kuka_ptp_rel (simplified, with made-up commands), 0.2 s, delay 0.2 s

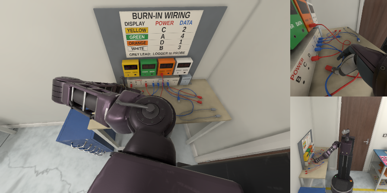R joints 85 10 135 94 8 32 -3, 204 -531 55, -16 -69 -71, -97 23 0, 15, tips 13 20 104, 13 59 105, 5 36 63, -8 33 55, -18 33 50. Torso joints 692. Base. Head -78 52. Camera 67 -76 605, 13 -60 -79, -98 -21 0

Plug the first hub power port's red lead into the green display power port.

PTP_REL {A1 -0.25, A2 -0.02, A3 -0.04, A4 -0.41, A5 0.04, A6 0.50, A7 0.18}
GRIP(15.0)
